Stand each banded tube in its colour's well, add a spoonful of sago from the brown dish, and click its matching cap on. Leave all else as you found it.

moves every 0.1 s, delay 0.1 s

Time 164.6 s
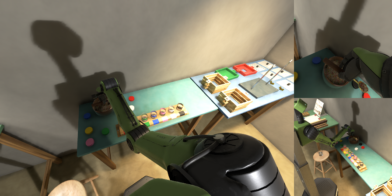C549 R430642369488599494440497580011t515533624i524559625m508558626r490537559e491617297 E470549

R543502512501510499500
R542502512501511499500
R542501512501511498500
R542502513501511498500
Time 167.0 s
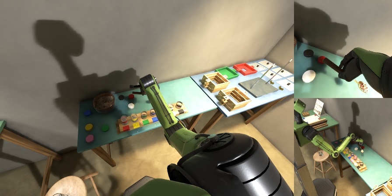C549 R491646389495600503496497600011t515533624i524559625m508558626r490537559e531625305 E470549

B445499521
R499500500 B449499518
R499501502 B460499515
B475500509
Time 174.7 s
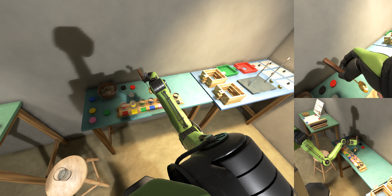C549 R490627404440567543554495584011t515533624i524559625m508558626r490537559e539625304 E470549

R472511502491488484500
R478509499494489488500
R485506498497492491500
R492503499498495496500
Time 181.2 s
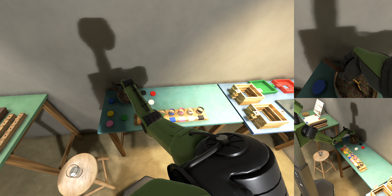C549 R447654404454588507506495600011t515533624i524559625m508558626r490537559e505614312 E470549

R504487505501507508500
R504488504501507508500
R503488504501505506500
R501489503501503504500
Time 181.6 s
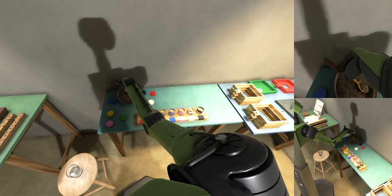C549 R448649407445583513517496599011t515533624i524559625m508558626r490537559e507615312 E470549

R497493500500499499500
R493499497499495494500
R490501494499492491500
R489503492499490490500
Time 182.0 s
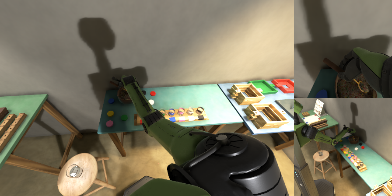C549 R447647407447584511513495599011t515533624i524559625m508558626r490537559e506614312 E470549

R489503490500488488500
R489504488500486487500
R490505486500484486500
R492506485501484487500
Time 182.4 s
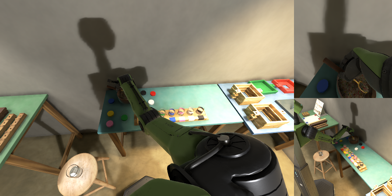C549 R443649402462592502494495600011t515533624i524559625m508558626r490537559e502612313 E470549

R494507483502484488500
R496507482502484488500
R498506482503483488500
R500506482504483489500
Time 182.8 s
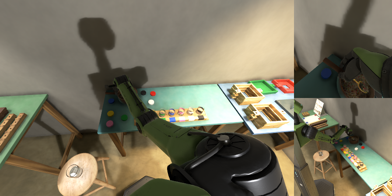C549 R442652395480598498469496595011t515533624i524559625m508558626r490537559e500612311 E470549

R501506483504485490500
R501505486503487492500
R501503491502492495500
hold
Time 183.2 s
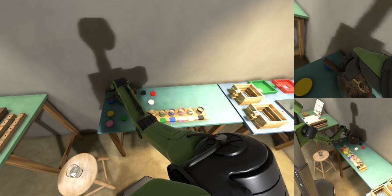C549 R443654388494600501449496586011t515533624i524559625m508558626r490537559e499615307 E470549

R500500500500499500500
hold
R500499500500500500500
hold
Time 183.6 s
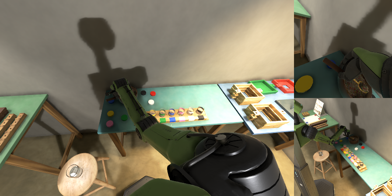C549 R443654388494600501448496586011t515533624i524559625m508558626r490537559e499615307 E470549

hold
hold
R505491500500501500500
R511483500500502500500
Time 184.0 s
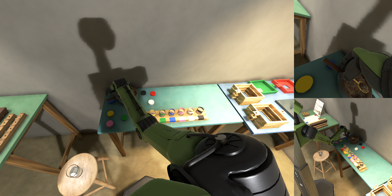C549 R443654388494600501449496586011t515533624i524559625m508558626r490537559e499615307 E470549

R523480500500505500500
R535484501500509500500
R542489502500511500500
R543493503500512500500
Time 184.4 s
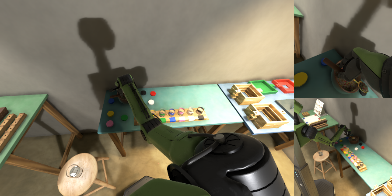C549 R454647388494600502457496590011t515533624i524559625m508558626r490537559e505618306 E470549

R543496504500512500500
R544498505499513499500
R544499506499514499500
R544499507500514500500
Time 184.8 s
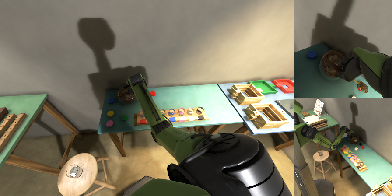C549 R472645390494600502474496597011t515533624i524559625m508558626r490537559e516623306 E470549

R544500507500514500500
R544500508500515500500
R543499509500515500500
R542500509500514499500
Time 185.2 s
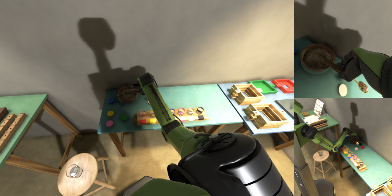C549 R490645393494600504496496600011t515533624i524559625m508558626r490537559e528624307 E470549

R536500507500512499500
R527499505500510500500
R515499503
hold
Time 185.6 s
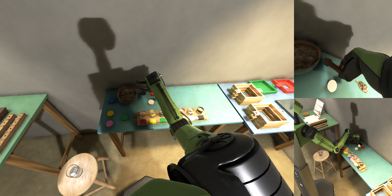C549 R504645396495600505512496599011t515533624i524559625m508558626r490537559e537623308 E470549

hold
hold
hold
hold
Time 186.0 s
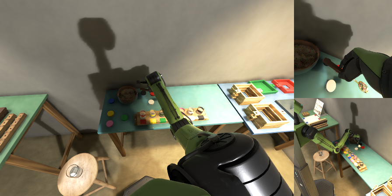C549 R504645396496600505512496599011t515533624i524559625m508558626r490537559e538622309 E470549

B491500491
B476501475
R503498498500500500500 B461501457
B454502449
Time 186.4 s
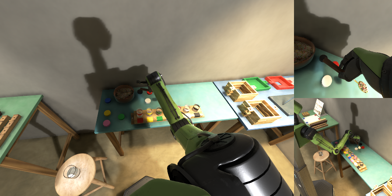C549 R505646396496600504512497599011t515533624i524559625m508558626r490537559e539622307 E470549

B455502450
B465501461
R496501502500500500500 B482501481
hold
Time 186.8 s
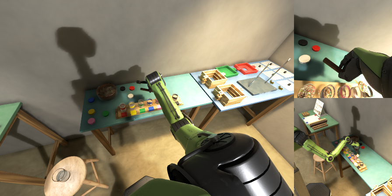C549 R504645397496600505512496599011t515533624i524559625m508558626r490537559e536622311 E470549

R497503504
hold
hold
hold
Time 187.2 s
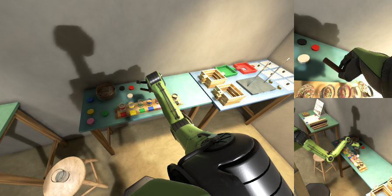C549 R504645396496600504512496599011t515533624i524559625m508558626r490537559e538622308 E470549

R500499499
hold
hold
hold
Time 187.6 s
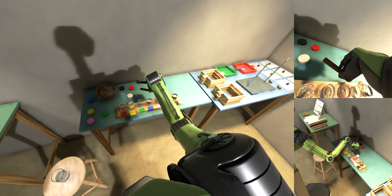C549 R504645396496600504512496599011t515533624i524559625m508558626r490537559e538622308 E470549

R502502500500503502500
R503505502501505503500
R502505502501504503500
hold
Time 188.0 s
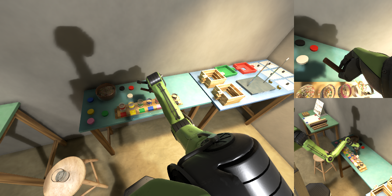C549 R505646397493600505517496598011t515533624i524559625m508558626r490537559e539623308 E470549

R500500500
hold
hold
R502498505501504503500
R505496510501509506500
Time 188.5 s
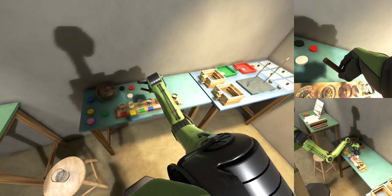C549 R505647397492600506518496598011t515533624i524559625m508558626r490537559e539623308 E470549

R507495511502511507500
R507495511502511507500
R508495510503511507500
R508494510504511508500
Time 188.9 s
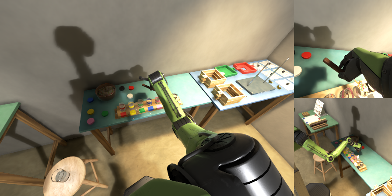C549 R507645402483598510534496594011t515533624i524559625m508558626r490537559e540621310 E470549

R509494509504511508500
R510494508504511508500
R511493506505511509500
R511493504506511509500
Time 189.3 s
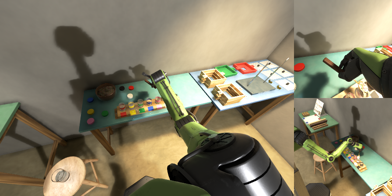C549 R511642406474595520549495587011t515533624i524559625m508558626r490537559e543620311 E470549

R512492502506511509500
R512492501507510509500
R512492500508509510500
R512493498509508510500
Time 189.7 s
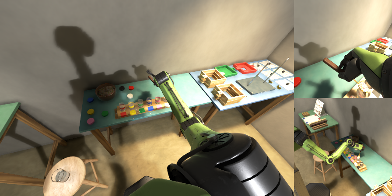C549 R516638408464586535564495577011t515533624i524559625m508558626r490537559e551621308 E470549

R511492496509507510500
R511492495510505510500
R510493493510504511500
R510493492510502511500
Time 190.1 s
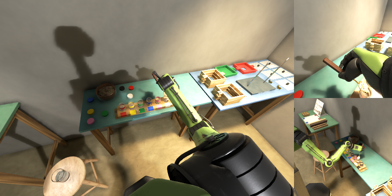C549 R520635406455574550571495570011t515533624i524559625m508558626r490537559e561621303 E470549

R509493491510500510500
R508494490510497510500
R507495489510495510500
R507495489509493510500
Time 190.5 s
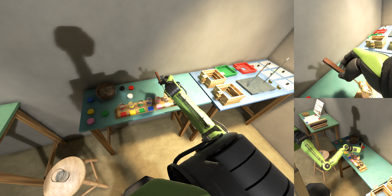C549 R523632403445561558570495571011t515533624i524559625m508558626r490537559e571619298 E470549

R507496489508491510500
R506496489508488510500
R507497489508483510500
R508497489507479511500
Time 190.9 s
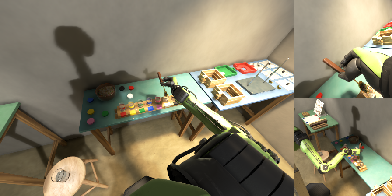C549 R525629399429545554559496581011t515533624i524559625m508558626r490537559e585612292 E470549

R511497490506477513500
R513497491505477515500
R517498493505480517500
R520499495506484520500
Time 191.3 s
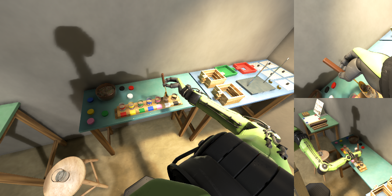C549 R531627393406521528528497596011t515533624i524559625m508558626r490537559e596600292 E470549

R522500496505488522500
R523502497504492522500
R521504498504495522500
R518505498503497520500
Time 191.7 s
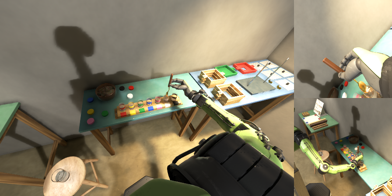C549 R539627392402493517517498599011t515533624i524559625m508558626r490537559e591606293 E470549

R510503499502498512500
hold
R500500499500500501500
hold
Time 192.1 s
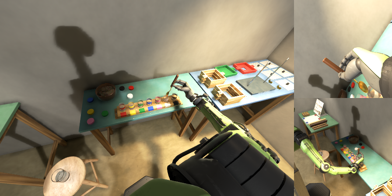C549 R543627391403478514515498599011t515533624i524559625m508558626r490537559e584611295 E470549

hold
hold
hold
R499499500
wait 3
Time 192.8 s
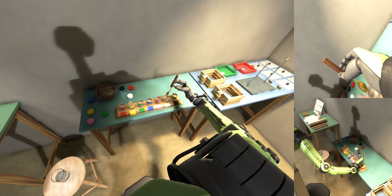C549 R543628391403478514515498599011t515533624i524559625m508558626r490537559e584611295 E470549

R498491501500498499500
R495482502500497498500
R485481503499499492500
R474486504499503487500
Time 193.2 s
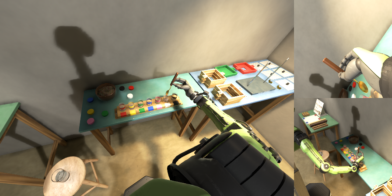C549 R541623392403480512513498599011t515533624i524559625m508558626r490537559e586609295 E470549

R464490504498507482500
R460493504497511480500
R462496505496516480500
R468498506495520482500
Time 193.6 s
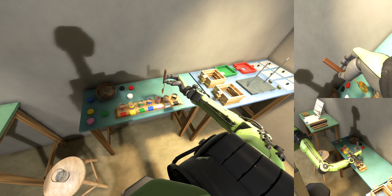C549 R526620394403507524524497597011t515533624i524559625m508558626r490537559e592604293 E470549

R474499506495522484500
R477500508494522486500
R476503512493521486500
R473504516490519484500
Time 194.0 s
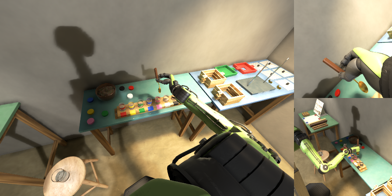C549 R516621398419530551552496585011t515533624i524559625m508558626r490537559e586611292 E470549

R467507519487513481500
R463509521485505480500
R460512518484498479500
R461513514485492480500
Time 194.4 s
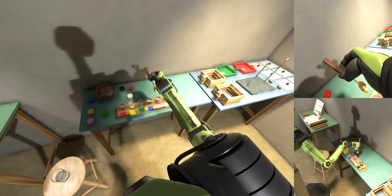C549 R503625407439559553563495578011t515533624i524559625m508558626r490537559e557624300 E470549

R463513508487489481500
R466512504490487484500
R474509501493488488500
R482507499496491491500
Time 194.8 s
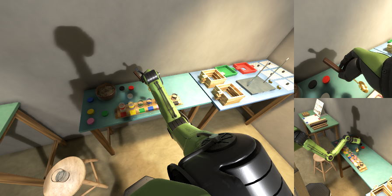C549 R488632409450581531548495588011t515533624i524559625m508558626r490537559e535622310 E470549

R491503499498495495500
hold
hold
hold
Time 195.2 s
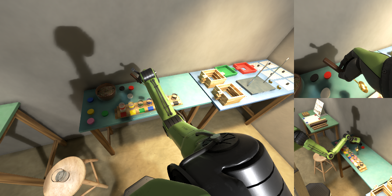C549 R484633409453585526542495591011t515533624i524559625m508558626r490537559e529620312 E470549

hold
B501500501
B510500511
B525501528
R496502502 B539501540
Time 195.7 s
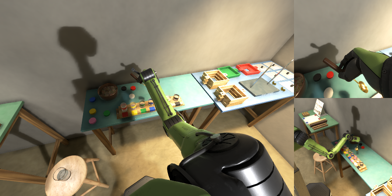C548 R484632409453584527542495591011t515533624i524559625m508558626r490537559e528621313 E470549

R494505505 B545501542
B542501540
B531500530
B514499511
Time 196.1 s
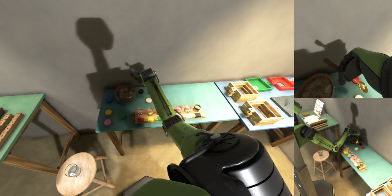C549 R484634408453585525542496591011t515533624i524559625m508558626r490537559e532620308 E470549

R504496495
hold
hold
hold
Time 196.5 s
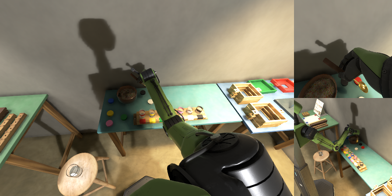C549 R484633409453584526542495591011t515533624i524559625m508558626r490537559e529620312 E470549

hold
hold
hold
hold
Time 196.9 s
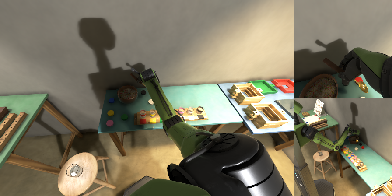C549 R484633408453584526542495591011t515533624i524559625m508558626r490537559e529620311 E470549

hold
R489499501500498501500 B500500500
R478498501501496502500
R466497502501494503500
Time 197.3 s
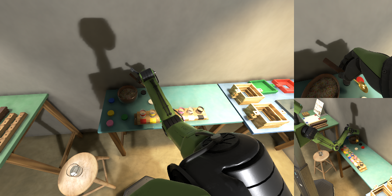C549 R481633409452584525540495591011t515533624i524559625m508558626r490537559e528620311 E470549

R456497504501492503500
R447496506502491504500
R444496506502491504500
R443497506501492505500
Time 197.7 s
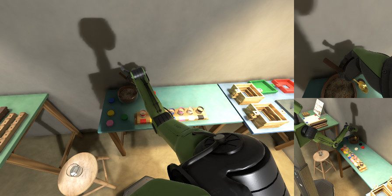C549 R462632410445581521529495595011t515533624i524559625m508558626r490537559e517617313 E470549

R444498507501493505500
R447501508502493505500
R454505507502495504500
R467513505501497503500
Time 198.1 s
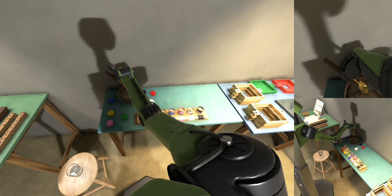C549 R439632413438577516519495598011t515533624i524559625m508558626r490537559e503608317 E470549

R480518504500498502500
R492521502
R498520501
R501514500
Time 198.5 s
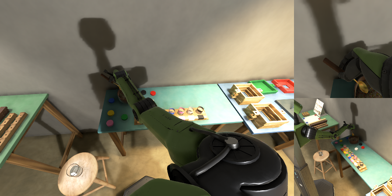C549 R431639414436575514517496599011t515533624i524559625m508558626r490537559e496600320 E470549

hold
R501501500
hold
hold
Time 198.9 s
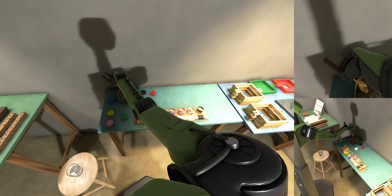C549 R431642414436575514517495598011t515533624i524559625m508558626r490537559e496600320 E470549

hold
R503509500
R505519500500501501500
R507524499500501500500
R510522500
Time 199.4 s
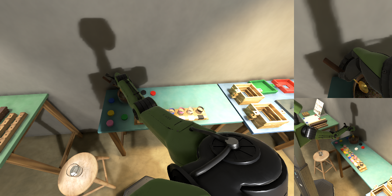C549 R432646414436575515518496598011t515533624i524559625m508558626r490537559e497599321 E470549

R516516499500502499500
R521509499500503499500
R525504498499503498500
R526502498499503497500
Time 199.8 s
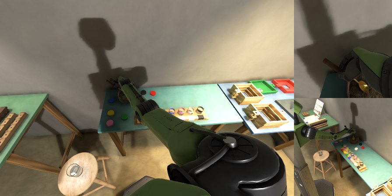C549 R440653414437576517521495598011t515533624i524559625m508558626r490537559e502606318 E470549

R526502498500502497500
R524503498500502497500
R516504497499499495500
R508506496498496491500
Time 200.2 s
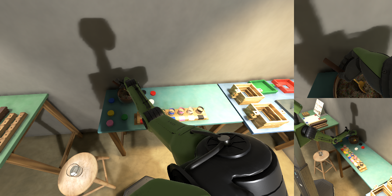C549 R449654413441578518523495597011t515533624i524559625m508558626r490537559e507611315 E470549

R499509494498492488500
R493511492498489487500
R490508491498488488500
R490504491499490490500
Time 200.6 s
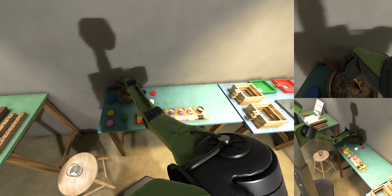C549 R450657411452587510512495599011t515533624i524559625m508558626r490537559e506610316 E470549

R493497496500495496500
R496491500500501501500
R499487504500504505500
R500487504500506506500
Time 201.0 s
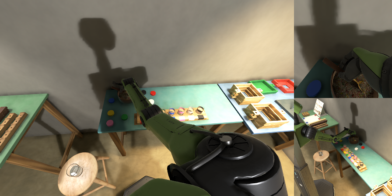C549 R448656409457590506505495600011t515533624i524559625m508558626r490537559e504608317 E470549

R502488504501506507500
R503488504501507507500
R505488504501507508500
R504487504501506507500
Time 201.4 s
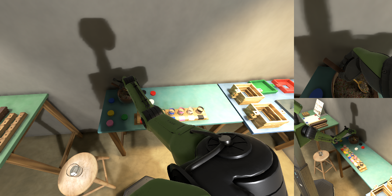C549 R448651411449585512515495599011t515533624i524559625m508558626r490537559e506610316 E470549

R502489503501504505500
R499490501
R496495498500498498500
R493499496499495494500
